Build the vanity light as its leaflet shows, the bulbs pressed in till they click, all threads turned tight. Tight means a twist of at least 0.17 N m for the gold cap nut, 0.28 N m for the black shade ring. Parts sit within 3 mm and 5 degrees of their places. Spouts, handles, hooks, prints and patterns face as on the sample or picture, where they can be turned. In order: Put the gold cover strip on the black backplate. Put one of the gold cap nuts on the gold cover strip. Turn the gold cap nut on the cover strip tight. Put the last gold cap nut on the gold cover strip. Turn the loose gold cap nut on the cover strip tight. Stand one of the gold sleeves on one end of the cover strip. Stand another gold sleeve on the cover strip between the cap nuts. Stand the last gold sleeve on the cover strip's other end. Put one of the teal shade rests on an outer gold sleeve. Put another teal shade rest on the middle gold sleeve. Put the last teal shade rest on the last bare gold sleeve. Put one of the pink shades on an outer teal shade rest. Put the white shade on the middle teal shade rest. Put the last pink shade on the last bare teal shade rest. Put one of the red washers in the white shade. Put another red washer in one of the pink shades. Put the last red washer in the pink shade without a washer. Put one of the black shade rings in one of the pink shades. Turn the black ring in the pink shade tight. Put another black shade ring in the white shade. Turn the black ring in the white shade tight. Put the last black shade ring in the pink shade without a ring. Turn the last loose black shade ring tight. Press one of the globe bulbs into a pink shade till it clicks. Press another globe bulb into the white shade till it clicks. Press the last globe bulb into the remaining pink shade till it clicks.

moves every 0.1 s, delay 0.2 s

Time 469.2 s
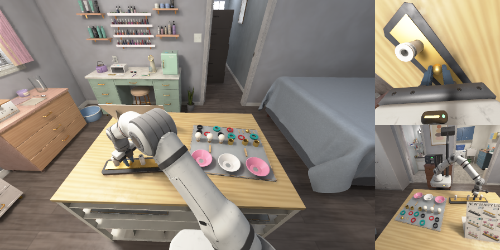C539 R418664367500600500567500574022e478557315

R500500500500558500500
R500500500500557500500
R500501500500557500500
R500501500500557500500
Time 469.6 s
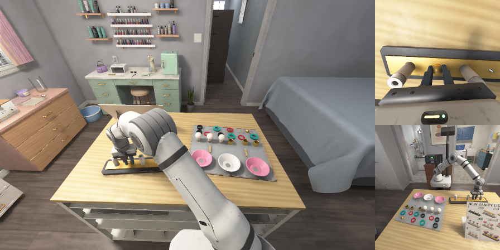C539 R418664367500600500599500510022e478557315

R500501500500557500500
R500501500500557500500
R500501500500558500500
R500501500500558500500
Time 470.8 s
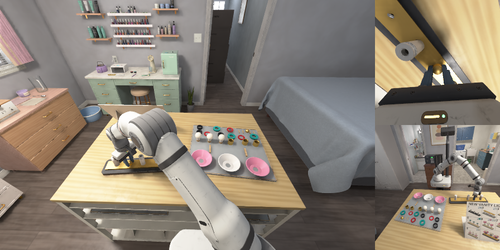C539 R418664367500600500450500413022e478557315

hold
R500500500
hold
R500499500500495500500
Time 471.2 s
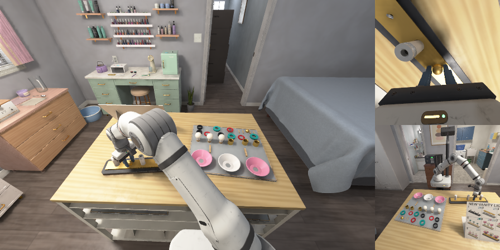C539 R418664367500600500450500413033e478558315

R500500500500476500500
R500500500500456500500
R500500500500445500500
R500500500500443500500
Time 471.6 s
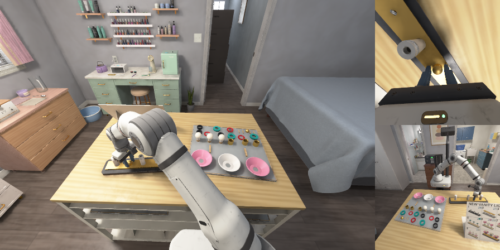C539 R418664367500600500471500404032e478557315

R500500500500443500500
R500499499500443500500
R500499499499443500500
R500500500499443500500
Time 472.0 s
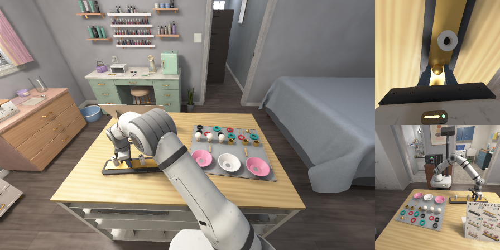C539 R418664367500600500542500409032e478557314

R500500501500443500500
R500500500500442500500
R500500499500442500500
R500500500500443500500
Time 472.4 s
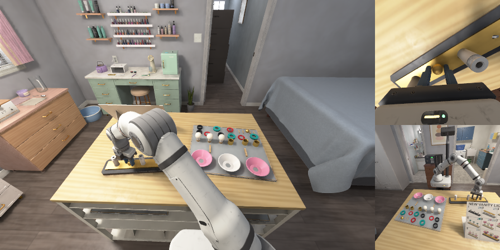C539 R418664367500600500598500481032e478557314

R500500500500443500500
R500499500500443500500
R500500500500443500500
R500500500500443499500
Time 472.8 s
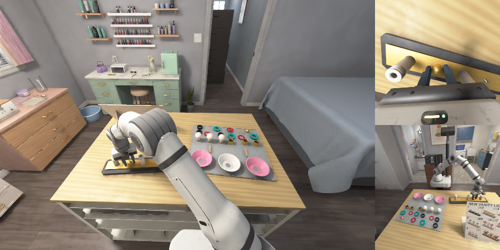C539 R418664367499600500580500560032e478557314

R501500500500443499500
R500500500499443500500
R500499500499443500500
R500500500500443500500
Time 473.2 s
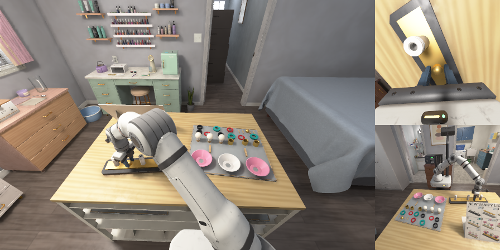C539 R418664367500600500509500600032e478558315

R500500499500442500500
R500499499500442500500
R500499500500443500500
R500500500500443500500
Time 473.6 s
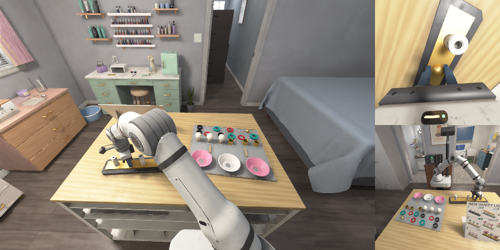C539 R418664366500600500432500573032e478558315

R500500500500443500500
R500500500499443500500
R500500500499443500500
R500500500500447500500
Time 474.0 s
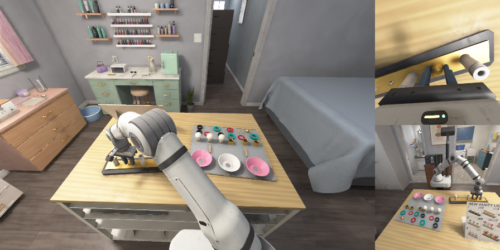C539 R418664366500600500400500509032e478557314

R500500500500466500500
R500499500500487500500
hold
R500500500500500501486
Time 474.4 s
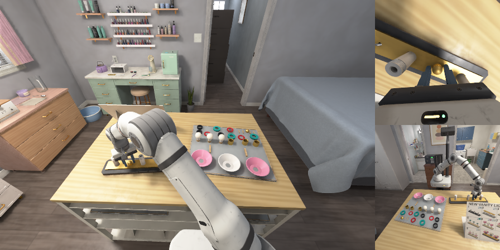C539 R418664366500600500418500442032e478558315

hold
hold
hold
hold
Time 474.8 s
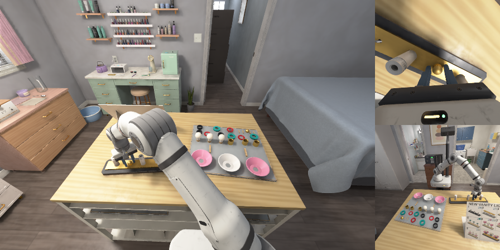C539 R418664367499600500420500441026e478557315

hold
R500499500500500500493
hold
R500499500500500500504
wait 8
R500498500500523500500
R500499500500546500500
R500499500500555500500
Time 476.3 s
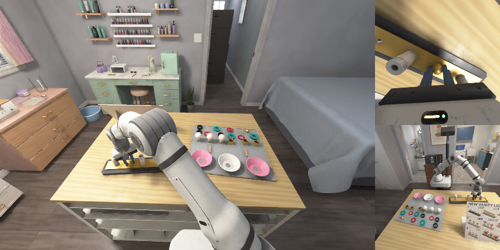C539 R418664367500600500413500451024e478557315

R500499500500555500500
R500499500500556500500
R500499500500556500500
R500499500500556500500
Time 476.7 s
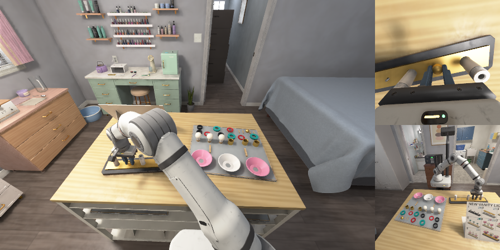C539 R418664367499600500402499519024e478557315

R500499500500556500500
R500499500500556500500
R500499500500556499500
R500499500500556499500
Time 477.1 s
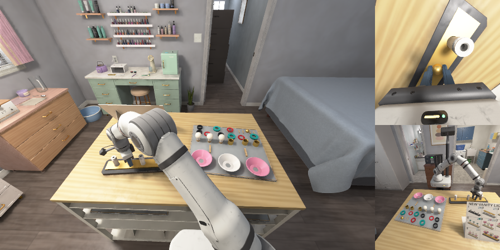C539 R418664367499600500447500585024e478557315

R500499500500556500500
R500499500501556500500
R500499500501556500500
R500499500501556500500
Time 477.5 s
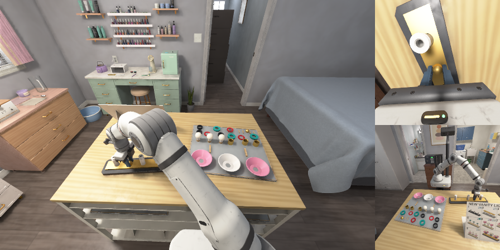C539 R418664366500600500536500593024e478558315

R500499500500556500500
R500499500500556500500
R500499500501556500500
R500499500501556500500
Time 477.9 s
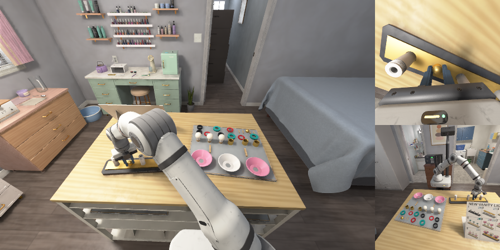C539 R418664366500600500593500538024e478558315

R500499499500556500500
R500500500500556500504
R500500500500557500500
R500500500500557500500
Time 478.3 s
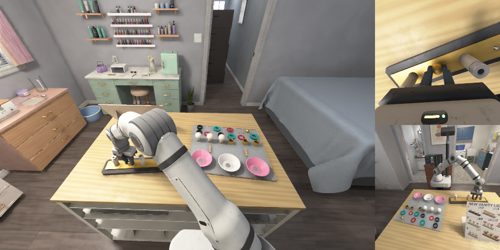C539 R418664366500600500595500468025e478558315

R500500500501556500500
R500500500501556500500
R500500500500557500500
R500500500500557500500
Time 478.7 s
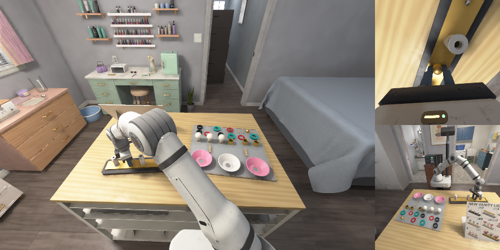C539 R418664367500600500532500405025e478557315

R500500500500553500500
R500500500500535500500
R500500500500518500490
R500500500501511500500
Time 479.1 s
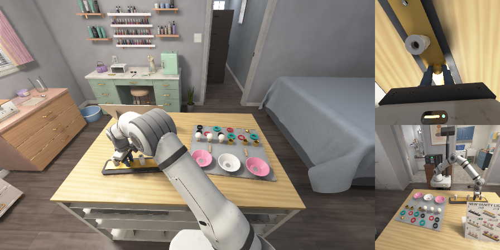C539 R418664367500600500464500407024e478558315

R500500500501511500500
R500500500500507500500
hold
R500500500500501500500
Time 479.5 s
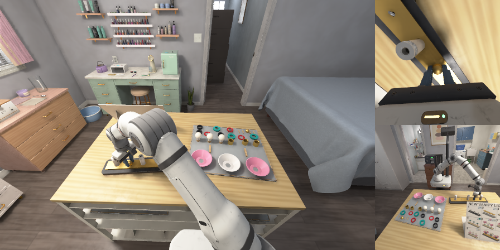C539 R418664367500600500452500412024e478557315

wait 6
R500501500
hold
hold
R500501500500500500510
R500501500500500500509
hold
hold
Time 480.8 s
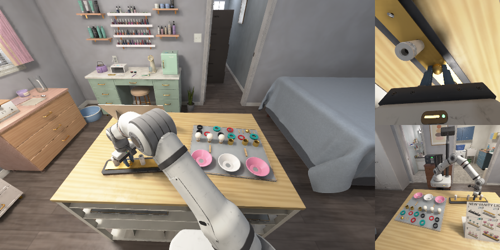C539 R418664367500600500452500412025e478558315

R500499500500488500500
R500499500500466500500
R500499500500449500500
R500500499500443500500
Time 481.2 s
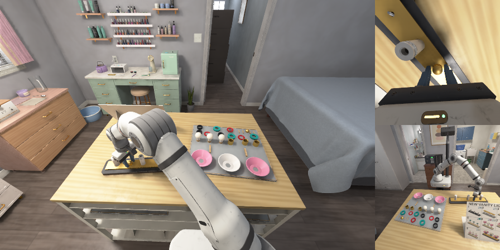C539 R418664367500600500463500407033e478558315

R500500499500443500500
R500500500499443500500
R500500500499443500500
R501500500500443500500
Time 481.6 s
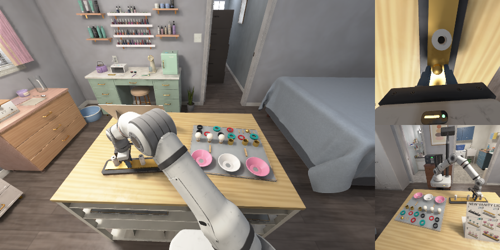C539 R418664366500600501543501410033e478558315

R500499500500442500500
R500499500500442500500
R500500500500443500500
R500500500500443500500
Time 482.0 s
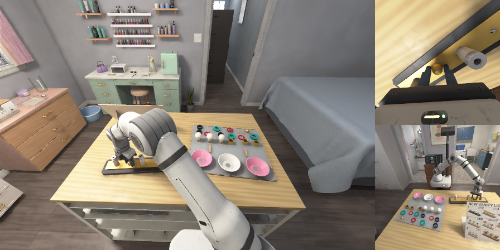C539 R418664367500600500596500472033e478558315

R500500500500443500500
R500500500500443499500
R500500500500443499500
R500500499499443500500
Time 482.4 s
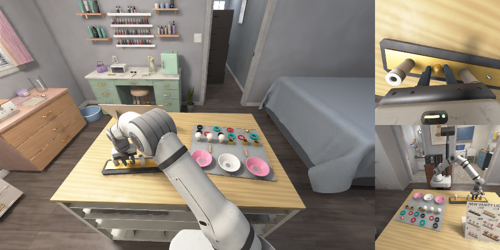C539 R418664367499600500590500543033e478557315

R500500500499443500500
R501500500500443500500
R500500500500455500500
R500499500500477500500
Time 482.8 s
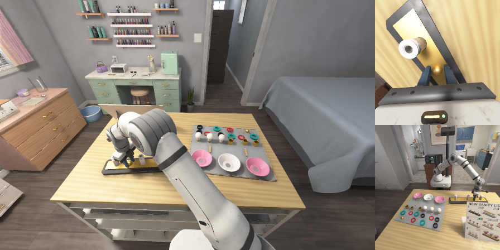C539 R418664366500600500529500596033e478558315

hold
hold
R500500500500500500485
hold
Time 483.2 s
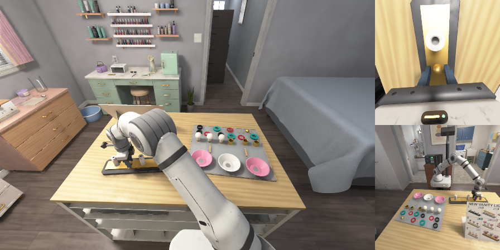C539 R418664367500600500488500599033e478558315

hold
hold
hold
R500499500500500500493
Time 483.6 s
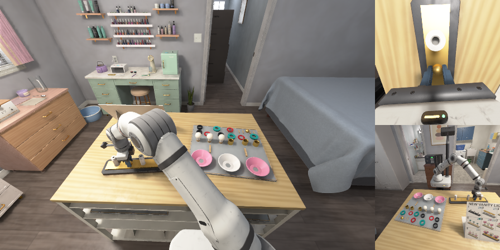C539 R418664367500600500488500599024e478558315

R500499500500500500504
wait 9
R500498500500523500500
R500499500501547500500
R500499500501557500500
R500499500500558500500
R500500500500558500500
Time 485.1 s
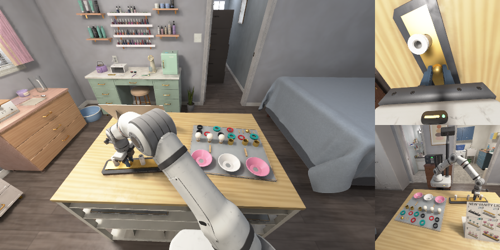C539 R418664367500600500539500592025e478558315

R500500499500558500500
R500500499500557500500
R500500500501554500500
R500500500501537500500
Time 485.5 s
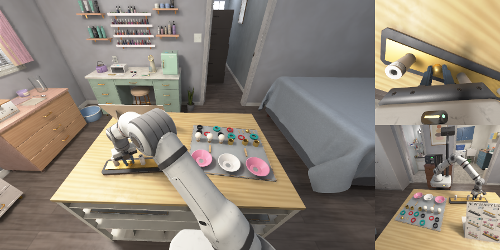C539 R418664367500600500591500542025e478558315

R500500499500518500490
R500500499500510500500
R500500500500509500500
R500500500500506500500
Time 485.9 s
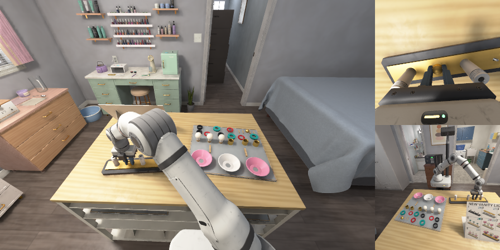C539 R418664366500600500600500497023e478558314

hold
hold
R500500500500501500490
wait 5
R500501500
hold
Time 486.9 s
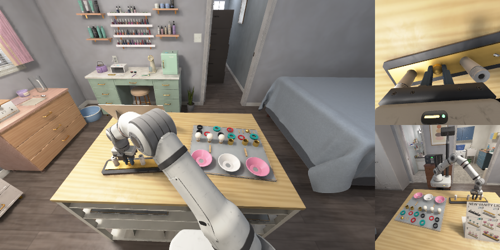C539 R418664367500600500600500490022e478558315

hold
R500501500500524500505
R500501500500548500500
R500501500500558500500
R500501500500559500500
R500500500501558500500
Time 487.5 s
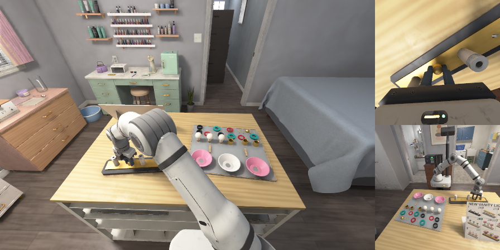C539 R418664367500600500586500450025e478558315

R500500500501558500500
R500500500500557500500
R500500500500555500500
R500500500500537500500
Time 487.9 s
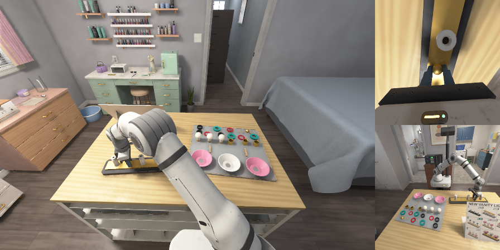C539 R418664367500600500520500402025e478558315

R500500500500517500490
R500500500500509500500
R500500500500510500500
R500500500500507500500
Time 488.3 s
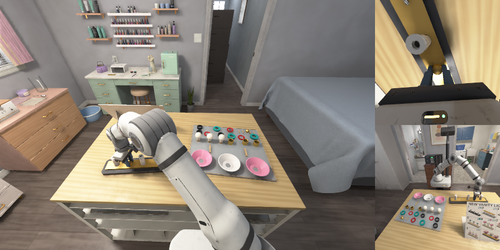C539 R418664367500600500475500403023e478558315

hold
R500500500500502500500
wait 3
R500500500500502500512
hold
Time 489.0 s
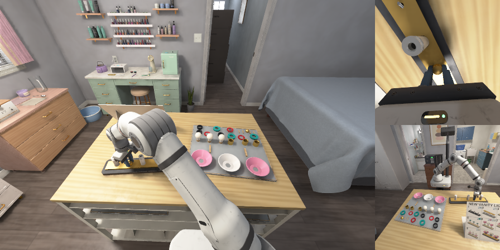C539 R418664367500600500469500405023e478558315

hold
hold
hold
hold
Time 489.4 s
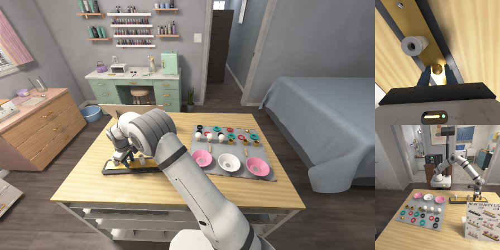C539 R418664367500600500468500405034e478558315

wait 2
R500488500
R501477500500499500500
R507470502500496500500
R514470505500493499500
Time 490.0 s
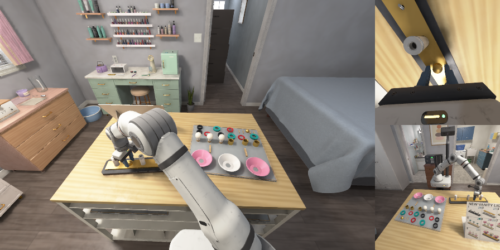C539 R418661367500600500467500406035e478557314

R524468509500488498500
R533467512499484498500
R539469514499481498500
R541473515500480498500
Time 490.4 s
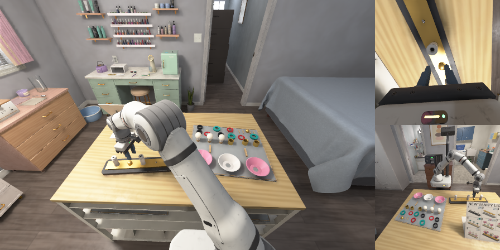C539 R425648369501600500480500402035e484550312

R543480516500481498500
R545486517500481498500
R548492518500481498500
R550496518500481497500
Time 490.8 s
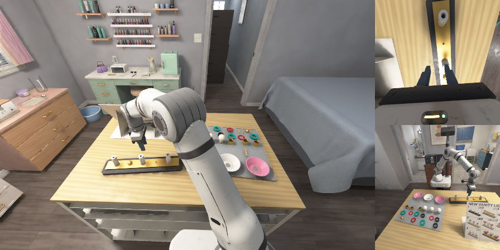C539 R443638376504600501508500400035e495542312

R551498518500481497500
R550500519501480498500
R551500520501480498500
R551500519501481498500
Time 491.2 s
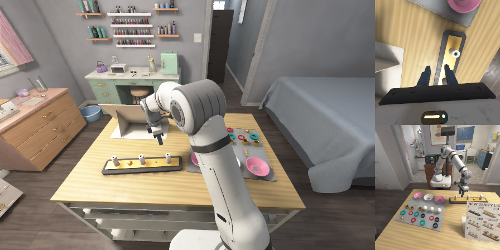C539 R464636384506600502536500407035e505538312

R550500519501481498500
R550499519501481498500
R551499519501481498500
R551500520501481498500
